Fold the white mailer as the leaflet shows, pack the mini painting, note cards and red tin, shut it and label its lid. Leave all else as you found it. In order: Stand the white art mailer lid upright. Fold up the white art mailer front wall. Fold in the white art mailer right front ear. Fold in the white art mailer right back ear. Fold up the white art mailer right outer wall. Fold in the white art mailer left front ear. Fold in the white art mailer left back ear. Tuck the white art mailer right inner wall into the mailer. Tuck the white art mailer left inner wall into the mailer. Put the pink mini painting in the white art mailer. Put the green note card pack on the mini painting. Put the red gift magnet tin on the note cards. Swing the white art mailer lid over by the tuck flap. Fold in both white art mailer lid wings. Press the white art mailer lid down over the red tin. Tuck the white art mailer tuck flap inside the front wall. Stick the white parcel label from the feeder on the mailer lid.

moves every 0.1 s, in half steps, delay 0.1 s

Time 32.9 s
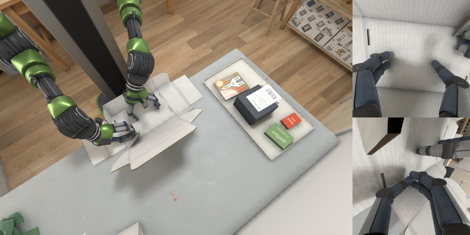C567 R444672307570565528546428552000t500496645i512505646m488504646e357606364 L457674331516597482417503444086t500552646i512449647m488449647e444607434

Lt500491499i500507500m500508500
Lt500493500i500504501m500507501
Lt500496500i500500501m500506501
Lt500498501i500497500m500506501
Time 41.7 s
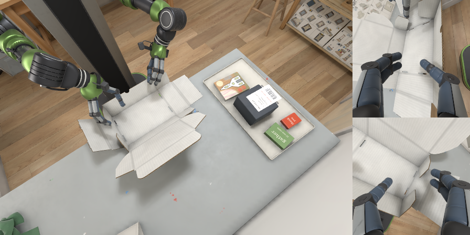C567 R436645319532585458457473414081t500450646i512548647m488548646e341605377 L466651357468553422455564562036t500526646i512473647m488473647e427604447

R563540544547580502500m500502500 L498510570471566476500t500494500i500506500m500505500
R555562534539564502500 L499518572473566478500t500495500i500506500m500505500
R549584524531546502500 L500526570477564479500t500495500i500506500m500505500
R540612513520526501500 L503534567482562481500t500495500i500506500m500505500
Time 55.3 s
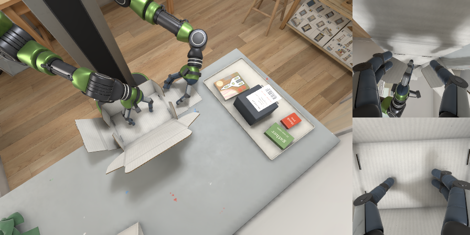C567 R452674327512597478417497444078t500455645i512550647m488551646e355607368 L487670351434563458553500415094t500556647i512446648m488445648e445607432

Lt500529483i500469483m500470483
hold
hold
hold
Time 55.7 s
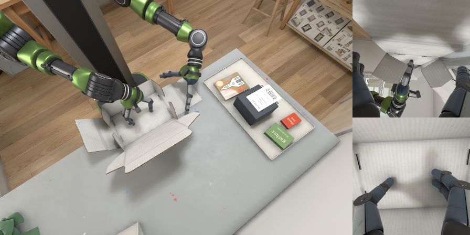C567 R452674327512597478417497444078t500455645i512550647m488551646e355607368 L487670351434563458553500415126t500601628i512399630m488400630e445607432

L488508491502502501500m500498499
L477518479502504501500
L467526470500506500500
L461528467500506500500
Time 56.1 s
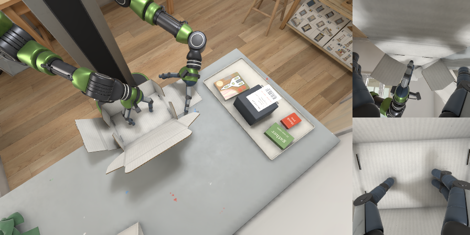C567 R452674327512597478417497444078t500455645i512550647m488551646e355607368 L485672349434563460552500415126t500602628i512399630m488397628e445607431

L461526469500506500500
L463522469
L466516474500504500500
L468508479t500499500i500501500m500501500
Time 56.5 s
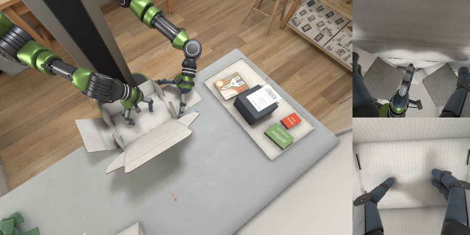C567 R452674327512597478417497444078t500455645i512550647m488551646e355607368 L479676344433563462550501413126t500602628i512399630m488397629e446607431

L477498485t500497503i500502502m500502502
L486488492t500497502i500503502m500504502
L492482498i500501501m500501501
L494476498t500495504i500503502m500502502
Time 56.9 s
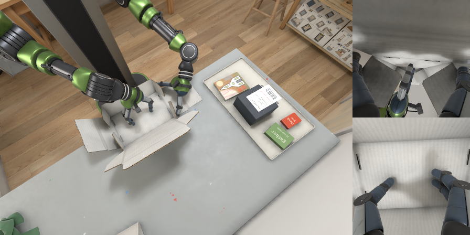C567 R452674327511597478417497444078t500455645i512550647m488551646e355607368 L476676342432563462550501413126t500600629i512402631m488399630e446607431

L494472498t500494505i500504503m500503503
L492470498t500495504
L494468498i500503502m500505504
L494468498t500499500i500501500m500503502
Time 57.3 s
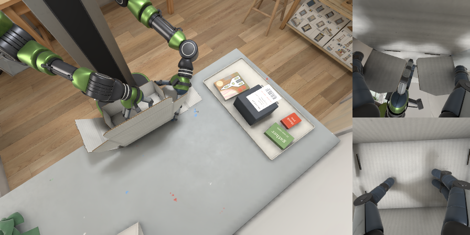C567 R452674327511597478417497444078t500455645i512550647m488551646e355607368 L476672341432563462549501413126t500597632i512405634m488400631e444607432

L494468498
L494470498m500502501
L496476499t500498502i500501501m500503502
L498486499t500497502m500504502
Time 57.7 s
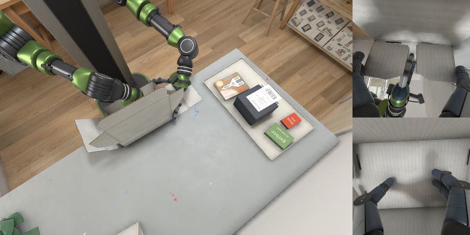C567 R452674327511597478417497444078t500455645i512550647m488551646e355607368 L475667341432563462549500413126t500597631i512406634m488401631e443607433

L500496500
L501504502
Lt500497502i500501501m500502502
Li500502501m500503502
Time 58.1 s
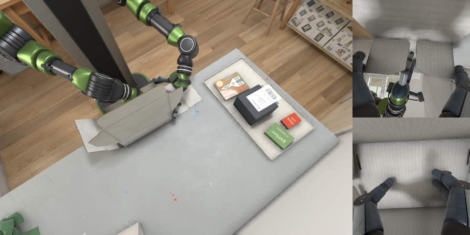C567 R452674327511597478417497444078t500455645i512550647m488551646e355607368 L475667341432563462549500413126t500595632i512407635m488403632e443607433

hold
hold
R488488499499504502500 Lt500495503i500503501m500505503
R482460497499508502500t500494501
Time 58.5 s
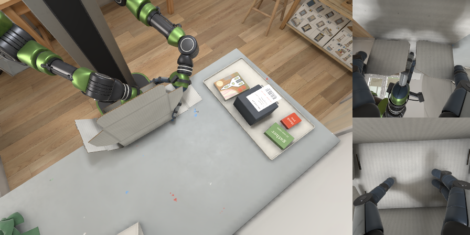C567 R452674327511597478417497444078t500455645i512550647m488551646e355607368 L475667341432563462549500413126t500594633i512409636m488405633e443607433

R482428499498508501500 Lt500497502i500501500m500503502
R485400502496506501500t500503500i500497499m500495500
R488390507494504500500i500496500
R486392507492496500500i500495500m500494501 Li500499499
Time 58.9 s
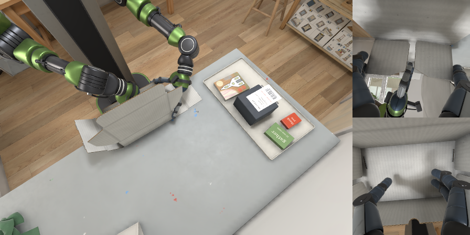C567 R450664327510597477415496447080t500451646i512548647m488548646e352607369 L475667341432563462549500413126t500593634i512411637m488406634e443607433

R467414491482472499500t500503500i500497500
R443440472469446498500t500511500i500491500m500491500 Li500499499
R423458454459424499500t500502500i500499500m500499500 Lt500499500m500501500
R411464447453414498500t500512499i500491500m500491499
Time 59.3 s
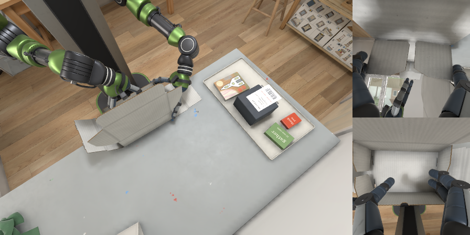C567 R445651325515594469424491435067t500458646i512542647m488541647e349606371 L475667341432563462549500413126t500592634i512410636m488406634e443607433

R407460439451410499500t500499500i500498500m500499500
R404458434451410499500t500502500i500496500m500497500
R404454433449410498500 Lt500500501
R404454433449410498500t500502500i500497500m500498500
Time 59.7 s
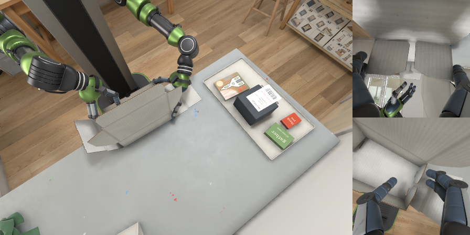C567 R431644314535584457461471412060t500461645i512539647m488538647e341605379 L475667341432563462549500413126t500592634i512410636m488407634e443607433

R404456434449410497500t500505500i500496500m500496500 Li500499500
R403460438447410496500t500503500m500497500
R405472445447410496500t500506499i500495499m500495499
R410482451447410498500t500514497i500489498m500489498
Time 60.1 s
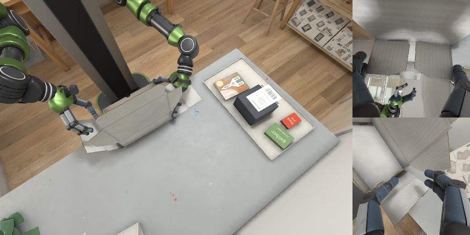C567 R417637304558570459503447415054t500464645i512535647m488535647e343604386 L475667341432563462549500413126t500593634i512409635m488407634e443607433

R417500455447410498500t500503500i500497500m500498500
R422514458447410498500t500509498i500493499m500493499
R428532462449410498500t500496502i500502501m500501501
R431546465449410498500t500499501i500499501m500499501
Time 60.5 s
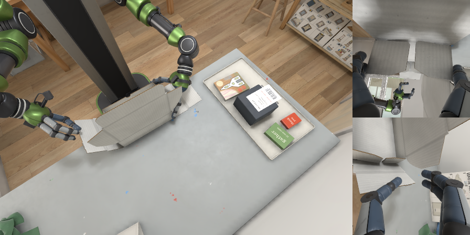C567 R405637297577558473536426444038t500473644i512528646m488529646e350605386 L475667341432563462549500413126t500593634i512409635m488407634e443607433

R438562469451408499500
R443572472453408498500t500501500i500498500m500498500
R451584476456406494500t500505499i500497499m500497499
R456594480459406491500t500503500i500497500m500497500
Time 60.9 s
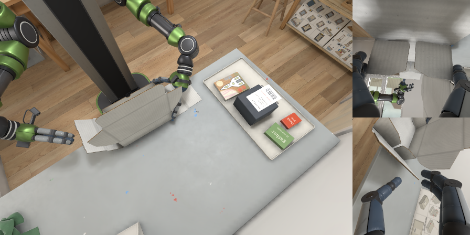C567 R396646292585552499552416487040t500471645i512528647m488528646e353606378 L475667341432563462549500413126t500593634i512409635m488407634e443607433

R462602481462404488500t500505499i500496499m500496499
R467602483466408487500t500512497i500490498m500490498
R478576488476432489500t500502500i500498500m500499500
R487544494t500497501i500501501m500501501
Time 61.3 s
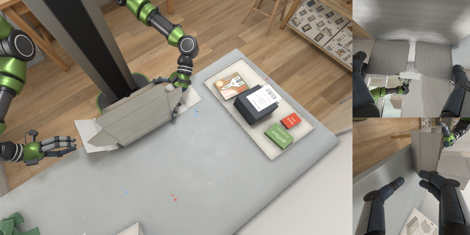C567 R391661290581549532541413528025t500480643i512522645m488522645e354607364 L475667341432563462549500413126t500593634i512409635m488407634e443607433

hold
R497504503496494501500i500503501
R499500504
hold
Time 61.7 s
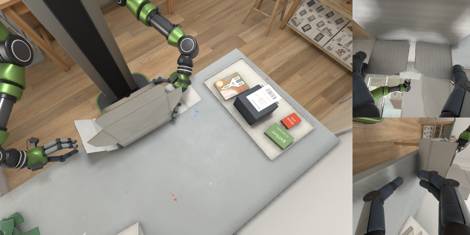C567 R389665289578549539536414536033t500475645i512524647m488525646e354606359 L475667341432563462549500413126t500593634i512409635m488407634e443607433

hold
R521498514
R542494528t500498500i500502500m500502500
R558486539502500499500
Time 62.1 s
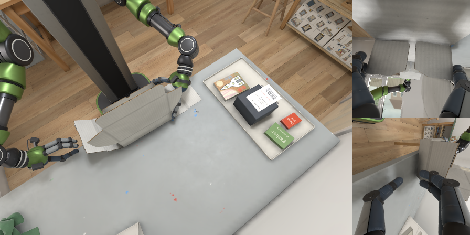C567 R391665290577550539536414537033t500474645i512525647m488525646e354606359 L475667341432563462549500413126t500593634i512409635m488407634e443607433

R562476540503500497500t500496500i500504500m500505500
R560466537504498493500
R559460535505498491500t500496500i500504500m500504500
R559462535505498491500t500496500i500504500m500504500
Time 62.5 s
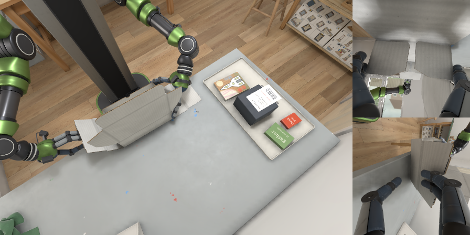C567 R400661296578548540535413536041t500471645i512528647m488529646e354607364 L475667341432563462549500413126t500593634i512409635m488407634e443607433

R560468537505500491500t500496500i500504500m500504500
R564476540505500489500t500496500i500504500m500504500
R568482541t500498500i500502500m500502500
R567490543500500492500
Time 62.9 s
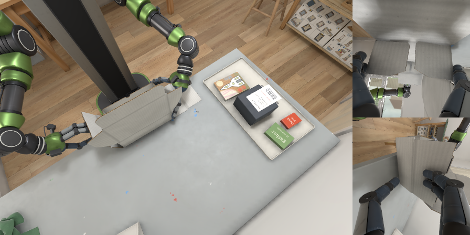C567 R410657302580543542530411534049t500466645i512533647m488532646e354607368 L475667341432563462549500413126t500593634i512409635m488407634e443607433

R566496541496500493500i500499500
R564500540491500494500t500504500i500497500m500497500
R558502537489500495500t500507499i500494499m500494499
R543502526t500501500i500500499m500499500
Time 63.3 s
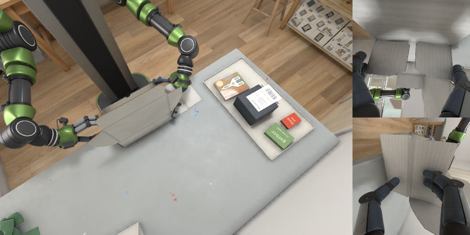C567 R420656308581541541527411536047t500467645i512531647m488532646e353607372 L475667341432563462549500413126t500593634i512409635m488407634e443607433

R524502517i500502500m500501500
Rt500496501i500505502
Ri500506502 Lt500497501i500501500
Lt500495503i500504502m500502502
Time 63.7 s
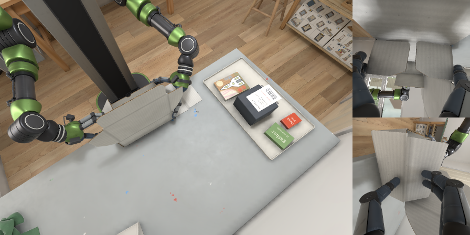C567 R424656310582541540526411538046t500467645i512530646m488531646e352606374 L476667341432563462549500413126t500594634i512409635m488407634e443607433

Ri500505501 Lt500492504i500506503m500504502
Lt500492505i500506503m500505503
Lm500506504
Li500503502m500506504
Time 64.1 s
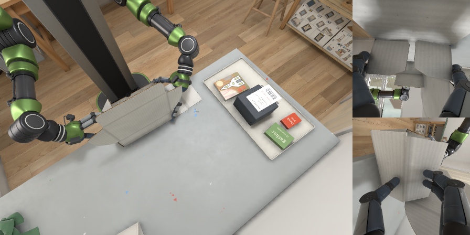C567 R424656310582541540526411538048t500467646i512533647m488531646e352606374 L476667341432563462549500413126t500590635i512414638m488407634e443607433

Li500503502
Ri500502501 L496500501500500500500i500504503
Li500504503
Ri500501501 Li500505503
Lt500495503i500506503m500506503
